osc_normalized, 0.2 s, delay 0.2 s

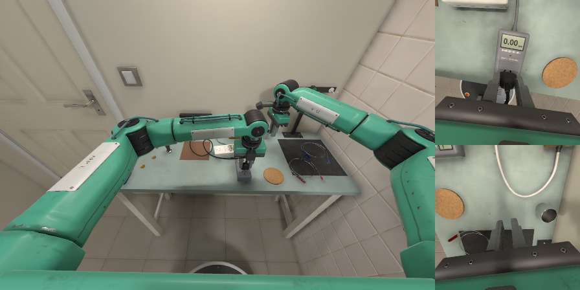R 695 -258 117, 0 0 -100, 99 15 0, 14. L 521 -111 86, 1 1 -100, 2 -100 -1, 28. Camera 139 -1 562, 72 1 -69, 2 -100 0

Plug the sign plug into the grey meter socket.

[0.000, 0.000, 0.000, 0.000, 0.000, 0.000, 0.74, 0.002, 0.002, -0.033, 0.000, 0.000, 0.000, 0.66]
